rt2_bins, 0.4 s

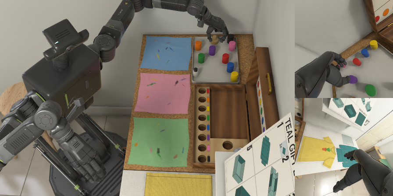R 476 -255 362, 0 0 -100, 100 0 0, 96, tips 15 -12 123, 21 106 124, 4 106 125, -13 107 122, -28 104 102. L 347 696 125, 0 -1 -100, -79 -61 0, 38, tips 15 -20 124, 24 -73 125, 6 -73 126, -10 -40 66, -22 -39 60. Base. Camera 1087 -566 1433, -46 45 -77, 77 64 -8

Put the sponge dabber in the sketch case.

0 128 128 128 128 128 128 0 128 128 128 128 128 128 128 128 128 128 128 128 128 128 128 89 181 116 129 128 131 155 128 128 128 128 128 128 128 128 128 128 128 128 128 128 128 128 128 128
